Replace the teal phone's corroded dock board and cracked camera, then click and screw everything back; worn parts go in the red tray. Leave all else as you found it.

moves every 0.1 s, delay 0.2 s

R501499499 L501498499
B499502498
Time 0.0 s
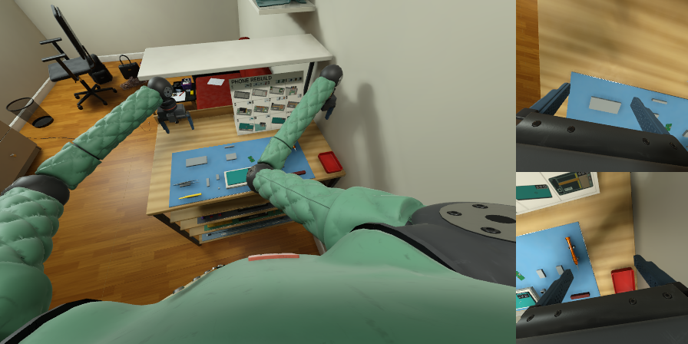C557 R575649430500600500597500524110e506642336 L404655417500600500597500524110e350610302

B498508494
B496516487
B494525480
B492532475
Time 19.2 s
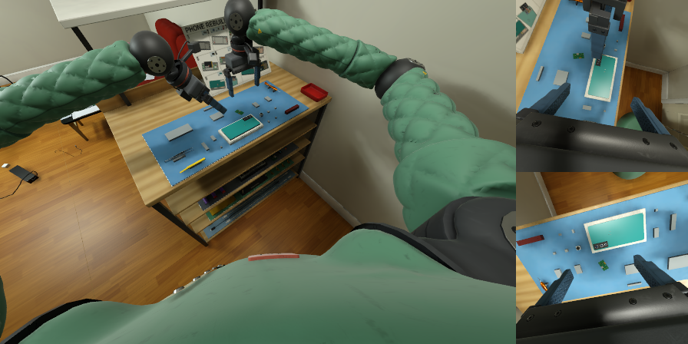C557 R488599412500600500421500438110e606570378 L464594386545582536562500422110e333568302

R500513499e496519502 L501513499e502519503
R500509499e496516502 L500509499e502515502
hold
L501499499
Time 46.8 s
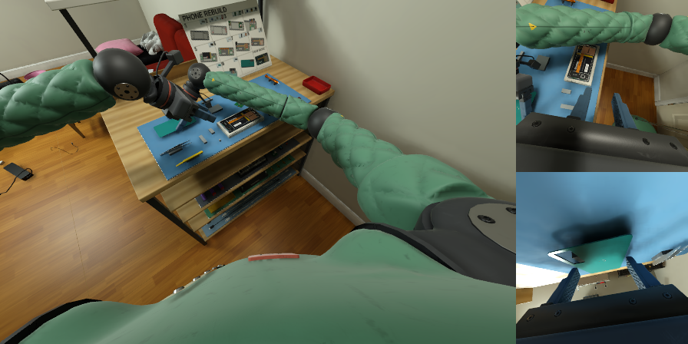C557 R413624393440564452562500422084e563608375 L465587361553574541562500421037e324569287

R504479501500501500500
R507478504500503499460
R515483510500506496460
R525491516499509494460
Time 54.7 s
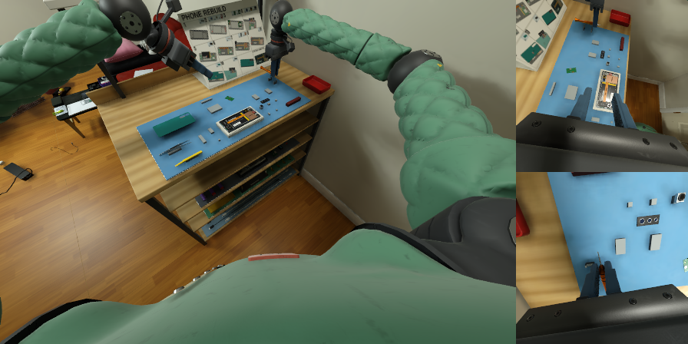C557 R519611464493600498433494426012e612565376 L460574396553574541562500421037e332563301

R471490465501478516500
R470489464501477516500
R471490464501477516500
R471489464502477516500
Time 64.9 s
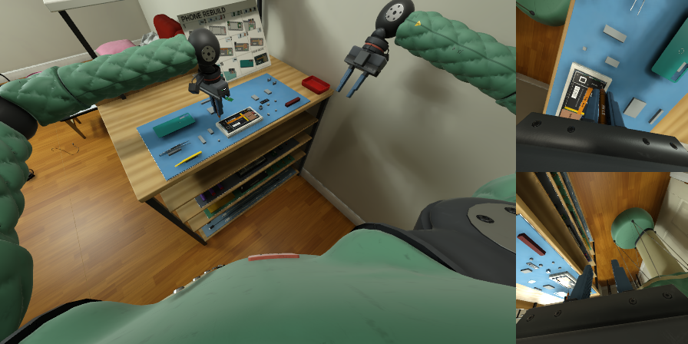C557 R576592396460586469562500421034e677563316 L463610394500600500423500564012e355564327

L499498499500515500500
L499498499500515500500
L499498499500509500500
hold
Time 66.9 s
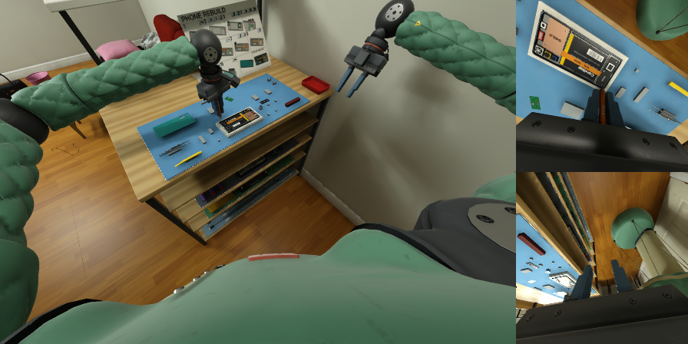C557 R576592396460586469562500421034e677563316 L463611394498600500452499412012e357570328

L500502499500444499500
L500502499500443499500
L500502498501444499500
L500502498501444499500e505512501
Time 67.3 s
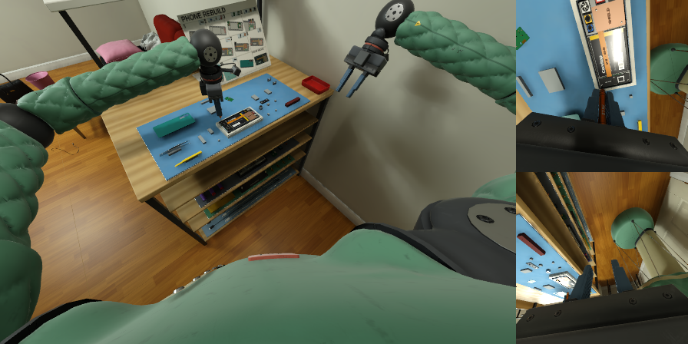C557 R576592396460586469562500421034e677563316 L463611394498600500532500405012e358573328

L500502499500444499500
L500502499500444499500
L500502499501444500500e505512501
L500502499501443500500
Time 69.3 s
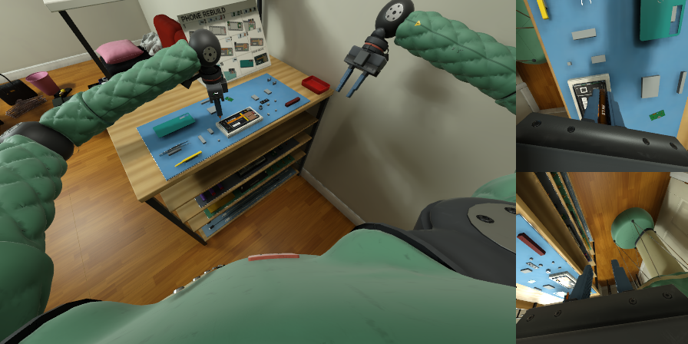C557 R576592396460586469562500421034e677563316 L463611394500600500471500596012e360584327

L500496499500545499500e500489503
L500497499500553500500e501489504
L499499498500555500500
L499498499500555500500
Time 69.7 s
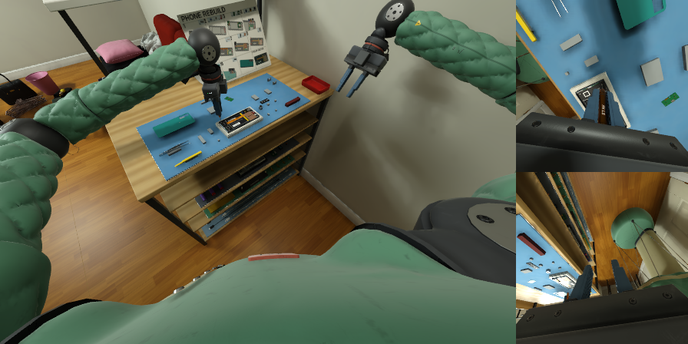C557 R576592396460586469562500421034e677563316 L463610394500600500511500599012e359581327

L499499499500555500500
L499499499499555500500e501491503
L499498499499554500500
L499498499500554500500
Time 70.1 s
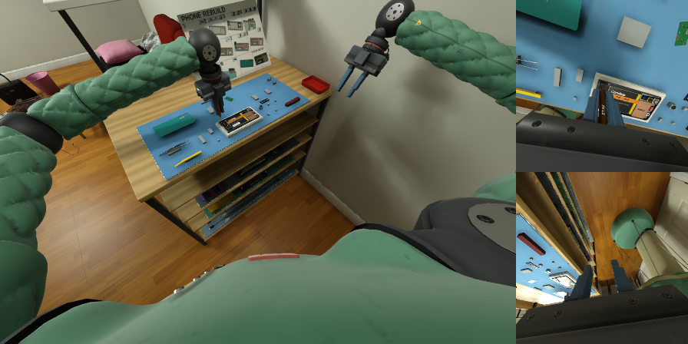C557 R576592396460586469562500421034e677563316 L463610394500600500581500559012e358578327

L499499498500554500500
L499498499500555500500e502493503
L499498499500555500500
L499499499500555500500
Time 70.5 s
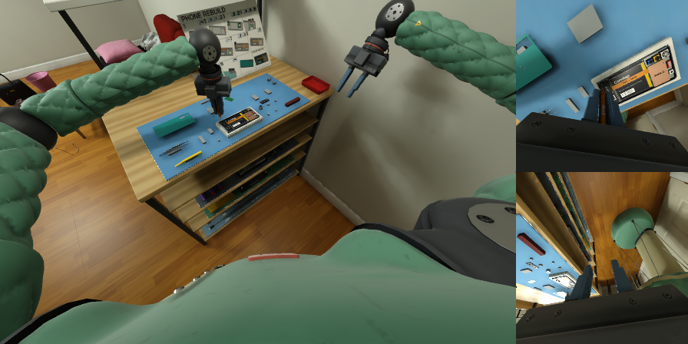C557 R576592396460586469562500421034e677563316 L463610393499600499598501482012e357574327

L500499499500556500500e502493503
L500498499500555500500
L499498499499556500500
L499499498499554500500
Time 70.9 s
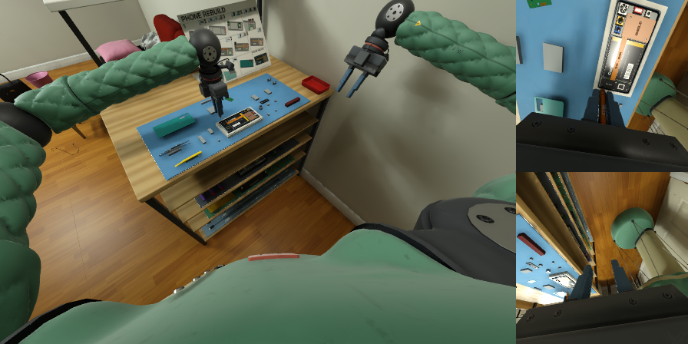C557 R576592396460586469562500421034e677563316 L463610394499600500553501415012e357570327

L500499499500555500500
L500498499500555500500e501494502
L499498499500554500500
L499498499500554500500
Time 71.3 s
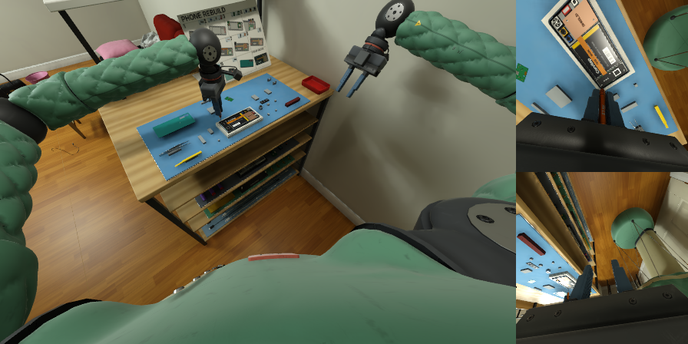C557 R576592396460586469562500421034e677563316 L463610394499600500473500404012e357568328

L500499499500555500500
L500498499500556500500e503496503
L499498499500556500500
L499499498500554499500
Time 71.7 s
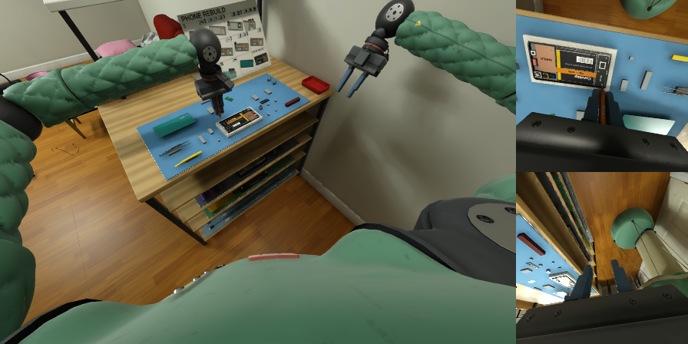C557 R576592396460586469562500421034e677563316 L463610394499600501412499453012e356566328

L500499498499555499500e502497502
L500499499499554500500
L499498499500553500500
L499498499500535500500
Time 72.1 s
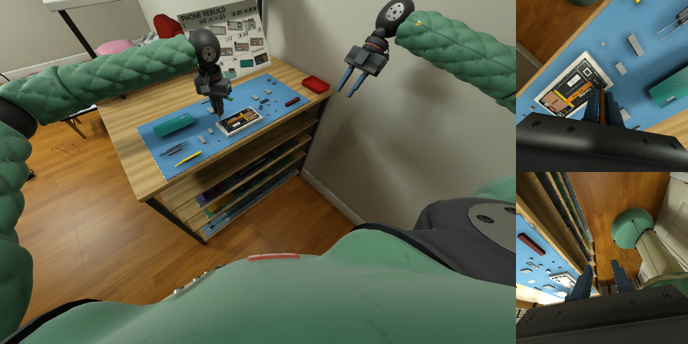C557 R576592396460586469562500421034e677563316 L463610393500600500406500534012e355563327

L499498499500517500500
L500499499500507500500
hold
hold
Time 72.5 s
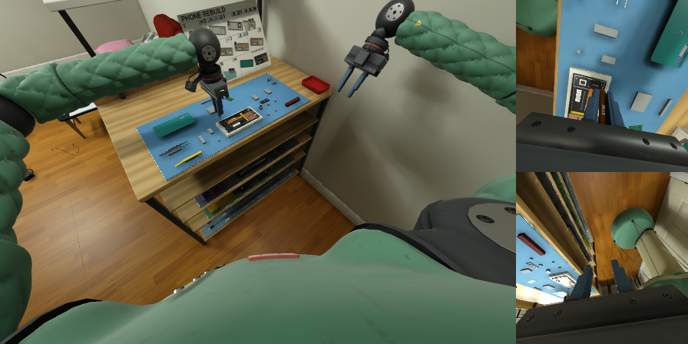C557 R576592396460586469562500421034e677563316 L463610394500600500437500578012e355562327

hold
L499500499500499500500
L499502499500495500500
L499501499501476500500
L499500499501456500500e503504502
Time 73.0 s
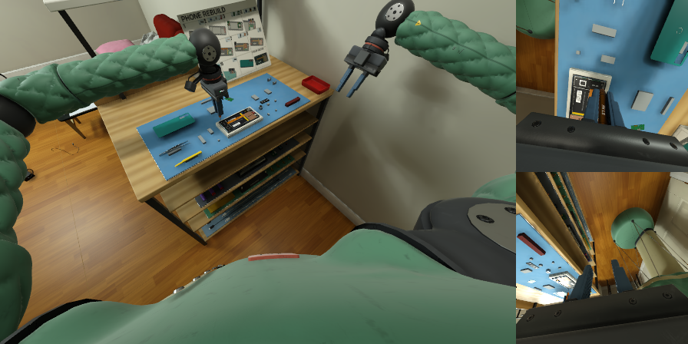C557 R576592396460586469562500421034e677563316 L463610394500600500438500579012e356563328

L499501499500446500500
L499501499500445500500
L499500498501445500500
L499501498501445500500e505506503
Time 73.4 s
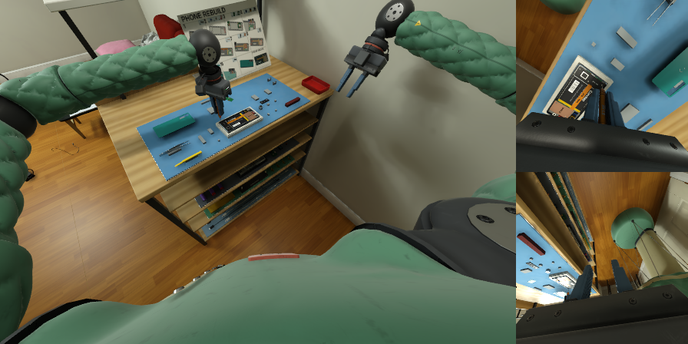C557 R576592396460586469562500421034e677563316 L463611394500600500406500535012e356564328

L499501499500444500500
L499501499500444500500
L500501499500443500500e505508503
L500501499501444500500
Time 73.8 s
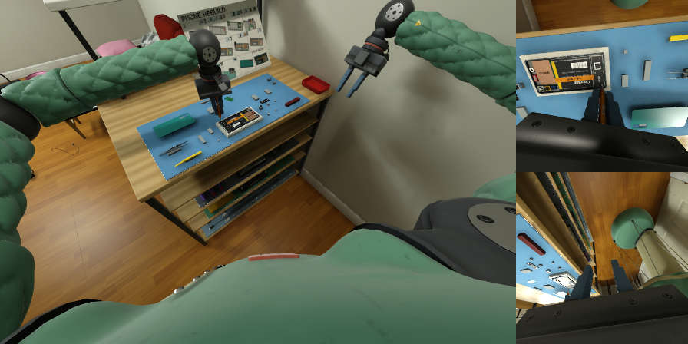C557 R576592396460586469562500421034e677563316 L463611394499600500410500456012e356566328

L499501499501445500500
L499501499501445500500
L499501499500445500500e504507502
L500501498500445500500
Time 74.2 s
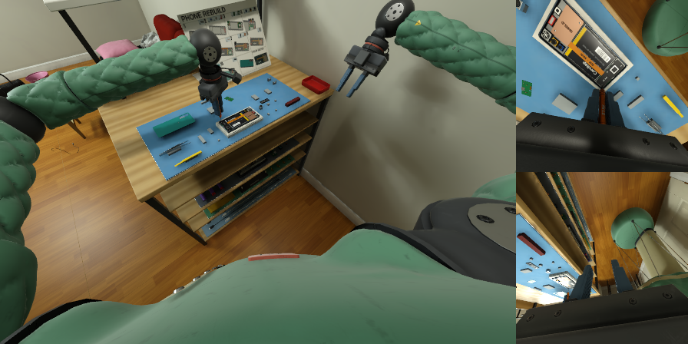C557 R576592396460586469562500421034e677563316 L463610394499600500473500404012e356568328

L500501498501444499500
L499501499501445499500
L499501499500444499500e504510501
L500501499500444500500
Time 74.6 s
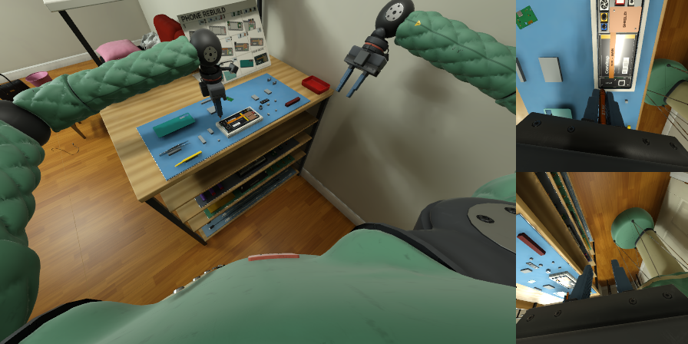C557 R576592396460586469562500421034e677563316 L463611394498600500551501414012e357571328

L500501499501445500500
L499501499501444500500
L499501499501445499500e504510501
L499501499501444500500
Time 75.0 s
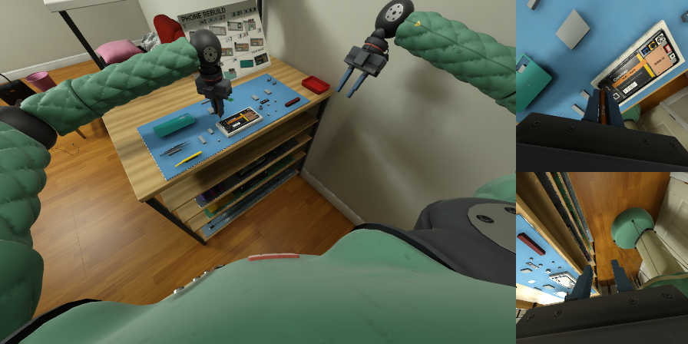C557 R576592396460586469562500421034e677563316 L463611394499600499598501480012e358575328

L499501499501444500500
L499501499500445500500
L499501499501444499500e506512501
L499501499501445500500
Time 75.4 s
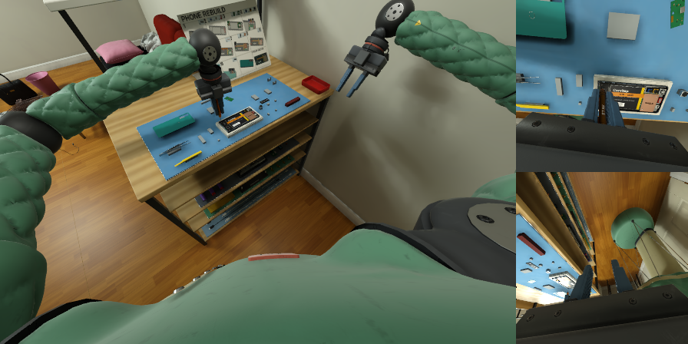C557 R576592396460586469562500421034e677563316 L463611394499600500582501558012e358578327

L499501499501445500500
L500501499501447500500e506512501
L500501498500461500500
L500501498500476500500
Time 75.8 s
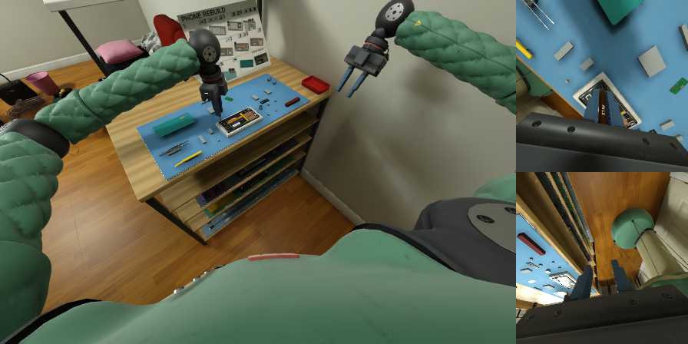C557 R576592396460586469562500421034e677563316 L463611394500600500512500599012e359583327

L500501498500489499500
L499501498500496499500
hold
hold
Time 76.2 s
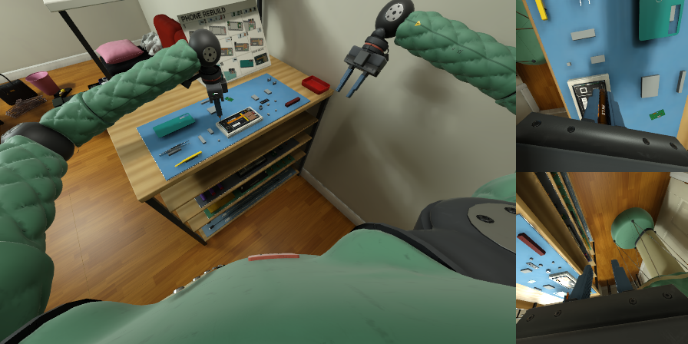C557 R576592396460586469562500421034e677563316 L463611394500600500472499596012e360585326

L500499499500504500500
L500497499500511500500
L500497498500528500500
L499497498500545500500e500490503
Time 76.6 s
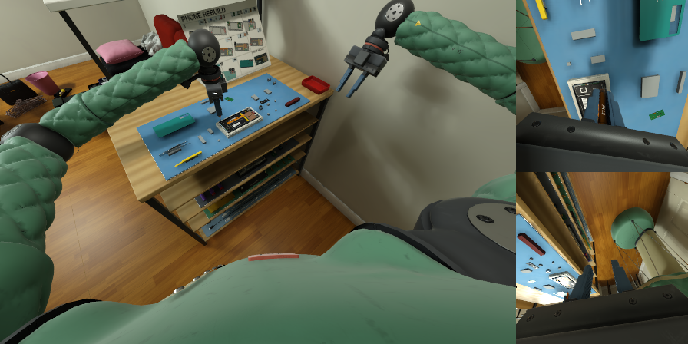C557 R576592396460586469562500421034e677563316 L463611394500600501473499596012e360585326

L499498499500554500500
L499498499500554500500
L500499499500555500500e502491504
L499498499500555500500
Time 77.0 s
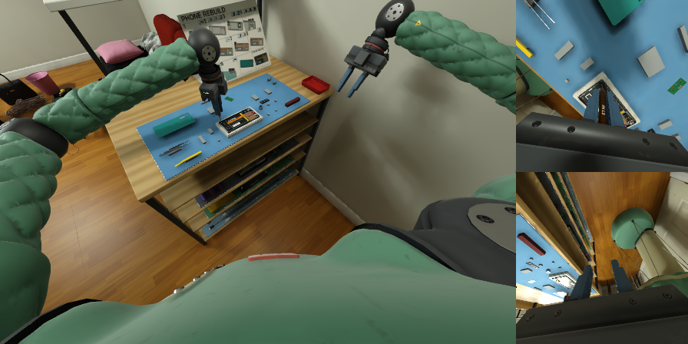C557 R576592396460586469562500421034e677563316 L463610394500600500531500595012e359581327

L499498499500555501500
L499499498500554500500
L499498499500554500500e501491503
L499499499500556500500
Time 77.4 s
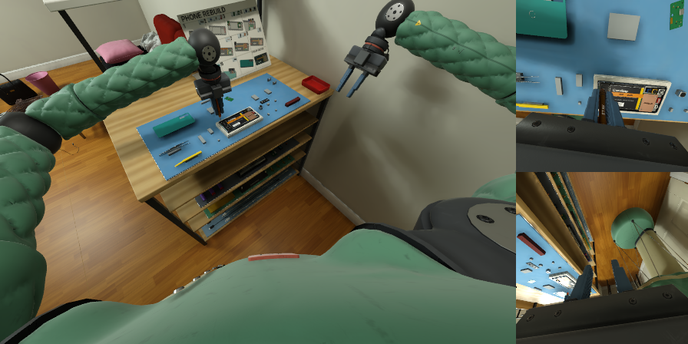C557 R576592396460586469562500421034e677563316 L463610394500600500591500541012e358577327

L499498499500555500500
L499499499500554500500
L500498499500555500500e502493503
L500498498500554500500
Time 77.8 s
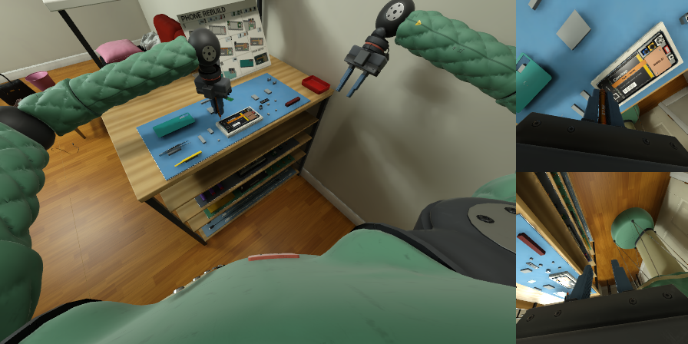C557 R576592396460586469562500421034e677563316 L463610394500600500592500462012e357573327

L499498499500555500500
L499499499500555500500
L500499499500556500500e502492503
L500499498500555500500
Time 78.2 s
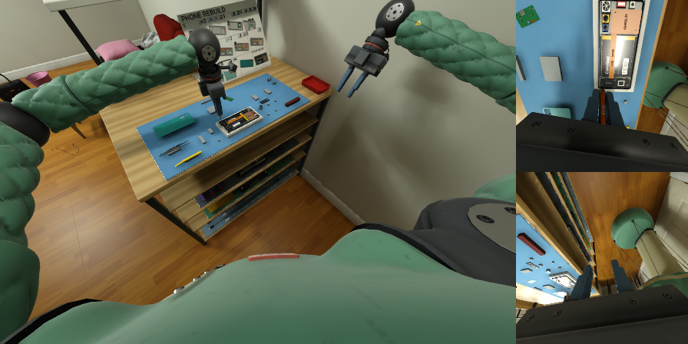C557 R576592396460586469562500421034e677563316 L463610394500600500535500406012e356570327

L499498499501555500500
L499499499500555500500
L499498499500555500500
L500498499500555500500e503496503
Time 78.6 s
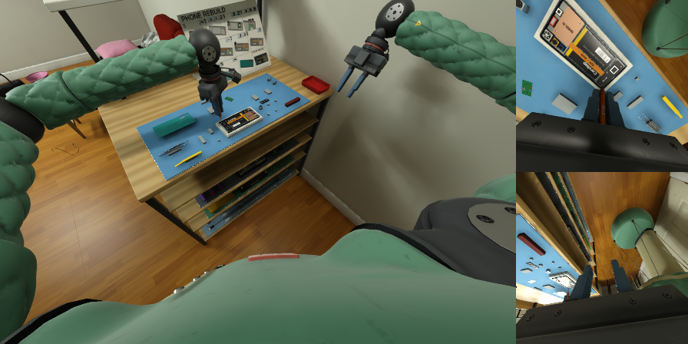C557 R576592396460586469562500421034e677563316 L463610394500600500454500411012e356567327

L500498498500555500500
L500498499500555500500
L499499499500554500500e502498502
L499499499500555500500
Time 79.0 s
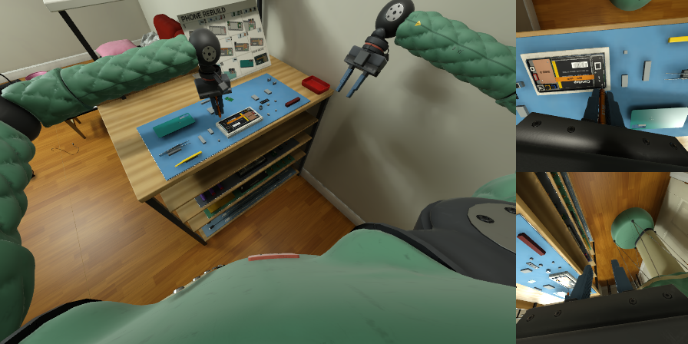C557 R576592396460586469562500421034e677563316 L463610394500600500403500474012e356565327

L500498498500555500500
L500498498500552499500e502497502
L499498499500536499500
L499498499500519500500
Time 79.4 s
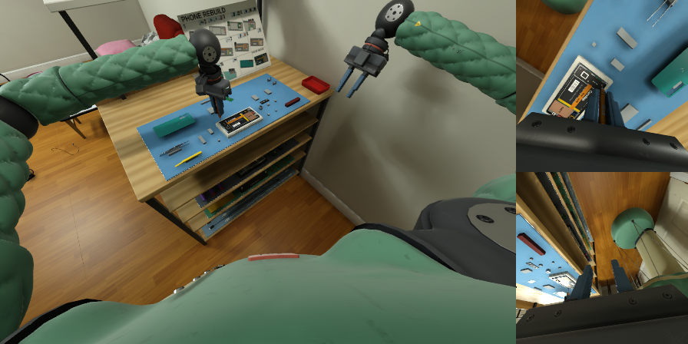C557 R576592396460586469562500421034e677563316 L463611394499600500415499553012e356564327

hold
hold
L499499499
hold
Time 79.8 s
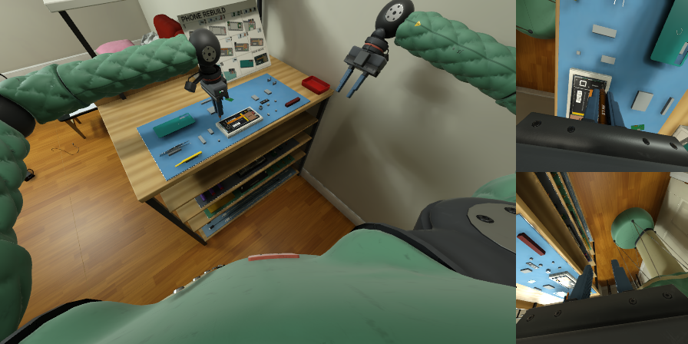C557 R576592396460586469562500421034e677563316 L463610394500600500439500579012e355563327

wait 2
L499500499
L499501499500495500500
L500501499500476500500
L500500499501456500500
L500500499501447500500e503506502
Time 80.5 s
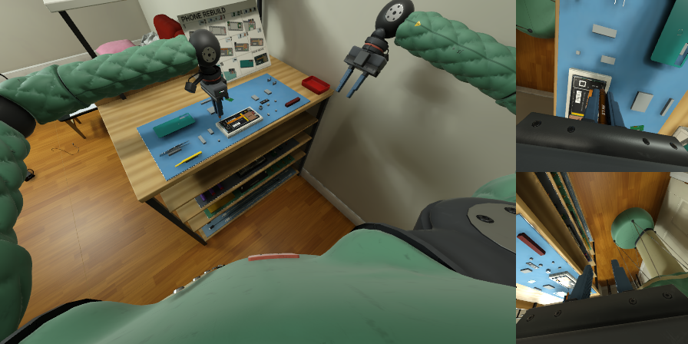C557 R576592396460586469562500421034e677563316 L463611394500600500436500577012e355563327

L499500499500445499500
L500500499500445499500
L500500498500445500500
L500500498500445500500e505506503
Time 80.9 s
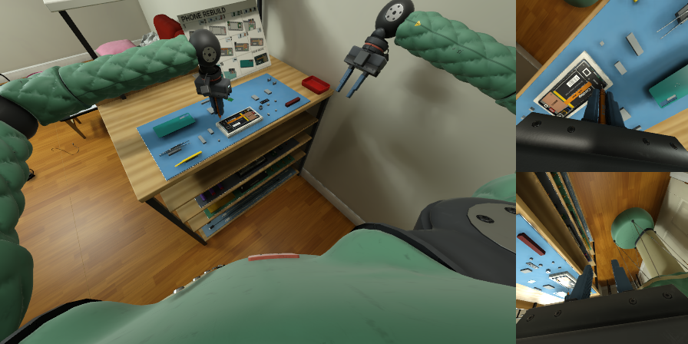C557 R576592396460586469562500421034e677563316 L463611394500600500401500515012e356564327

L500500498500445500500
L500500498500445500500
L500500499500445500500e505508503
L499501499500444499500
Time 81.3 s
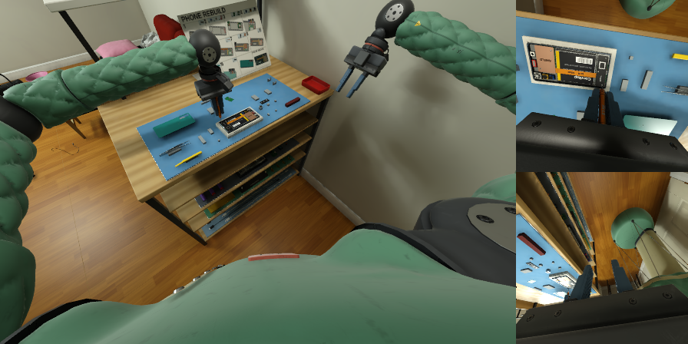C557 R576592396460586469562500421034e677563316 L463611394499600500422500437012e356567327

L499501499500446499500
L499500498500445500500e504507502
L500500499500444500500
L500501499500444500500
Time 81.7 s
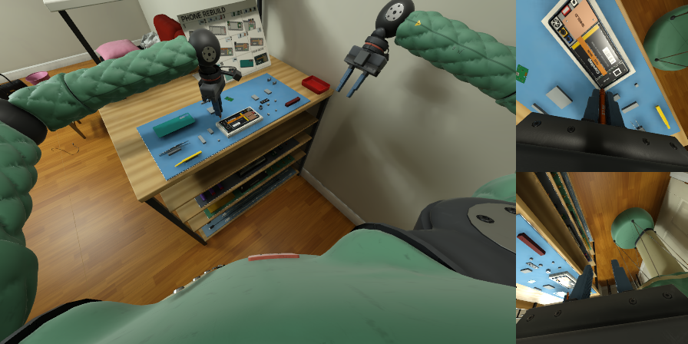C557 R576592396460586469562500421034e677563316 L463611394500600500492500400012e356570327

L500501499500445500500
L499501498501445500500
L499501498501444499500e504509501
L499501499500445499500
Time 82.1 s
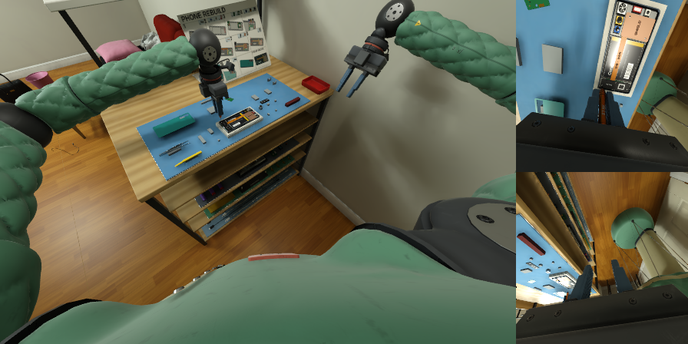C557 R576592396460586469562500421034e677563316 L463611394499600500568500427012e357572328

L499501499500444499500
L500501499500445500500
L500501499500445500500e506511502
L499501499500445500500
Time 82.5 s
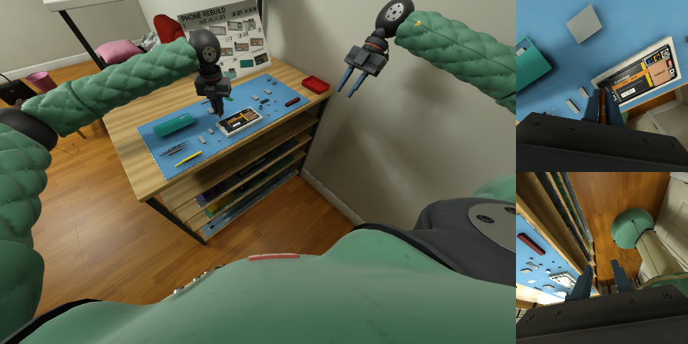C557 R576592396460586469562500421034e677563316 L463611394500600500600500501012e358576327

L499501499501446499500
L499501499501446500500e505511501
R499498499 L499501499501446500500
L500501499500444500500
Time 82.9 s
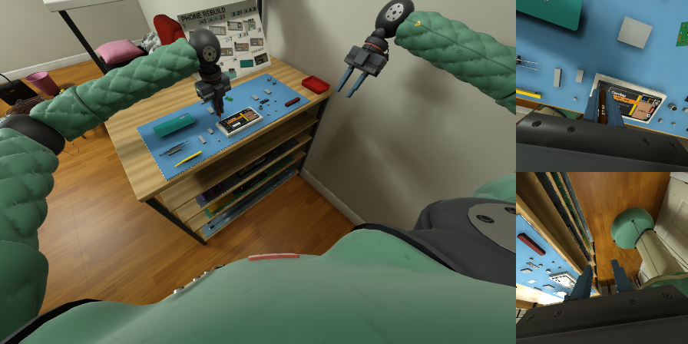C557 R576592396460586469562500421034e677563316 L463611394500600500567500574012e359580327

L499501499500448500500e506512501
L500501498501460500500
L499501498501476500500
L499501498500489500500
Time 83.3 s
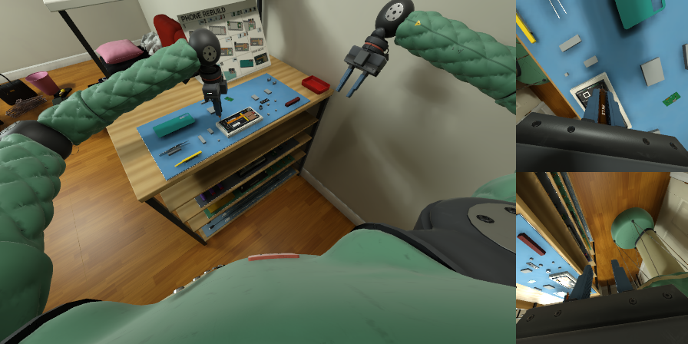C557 R576592396460586469562500421034e677563316 L463611394500600500493500600012e360584327

hold
hold
L500499499500504500500
L500497499500511500500
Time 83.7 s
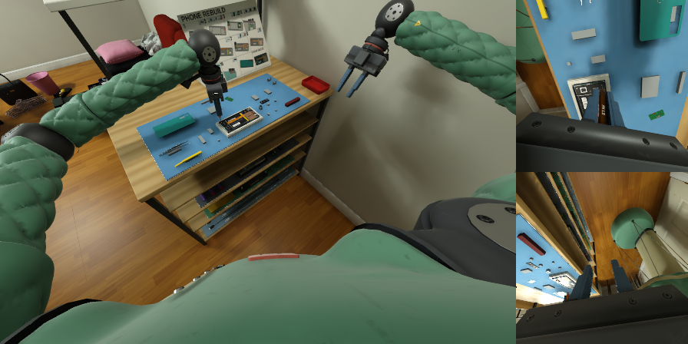C557 R576592396460586469562500421034e677563316 L463611394500600501471499596012e360585326

L499497498500529500500
L499497498500545500500e500490503
L499498499500553500500
L499498499500555500500
